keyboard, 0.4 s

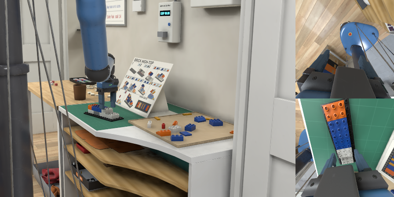R -195 391 1778, 0 100 0, 72 0 69, 58. L -573 351 1535, -2 100 -8, 90 -1 -43, 94. Base. Camera 451, 0 19 98, 100 -1 0

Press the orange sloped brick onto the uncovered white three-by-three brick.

R> d26 r20 s31 e21 x3
